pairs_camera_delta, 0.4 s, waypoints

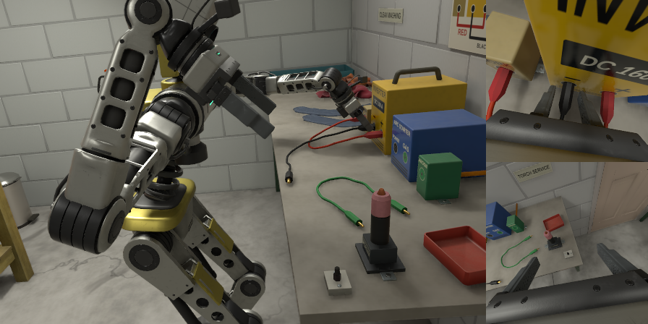R 33 -68 560, 77 62 17, -10 38 -92, 110. L 425 -125 1313, 67 69 27, -1 37 -93, 43. Base. Camera 480, -10 -92 -37

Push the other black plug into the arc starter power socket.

R: position x=+0 y=+0 z=+0 | L: position x=-41 y=-15 z=-26 rotation rx=+0.6 ry=+5.8 rz=+2.4 | base forward=+0 left=+0 turn_left=+0.0
